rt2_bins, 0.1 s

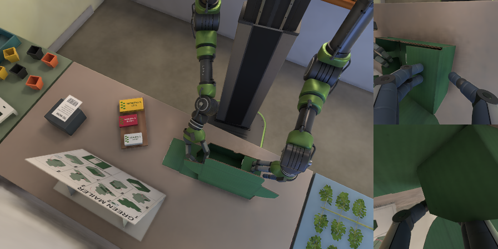R 493 -117 911, 74 43 -52, -34 90 26, 0, tips 0 -5 145, 12 9 146, -12 10 148. L 469 120 946, -4 -49 -87, 6 87 -49, 45, tips 0 32 145, 12 -31 146, -12 -31 147. Base. Camera 820 -75 1936, -42 -13 -90, -30 95 1

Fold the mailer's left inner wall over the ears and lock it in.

0 128 128 128 128 128 128 255 128 128 128 128 128 128 128 128 128 128 127 127 143 127 128 164 128 128 128 128 128 128 128 128 128 128 128 128
